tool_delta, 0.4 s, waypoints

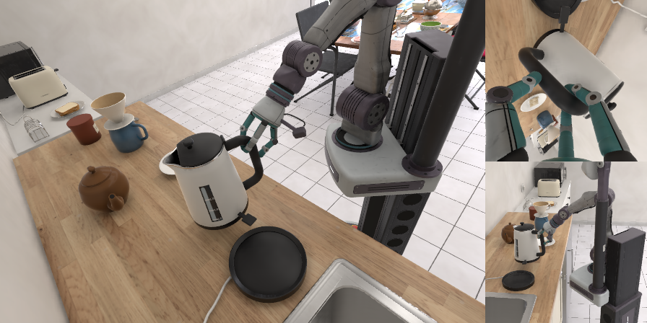R -43 380 500, -61 73 -31, -68 -68 -27, 22, tips 0 -43 121, 3 2 121, -5 3 122. Camera 597, -9 64 76, 99 14 0

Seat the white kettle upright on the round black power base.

R581480482497519479512t500532492i469484463m531484467
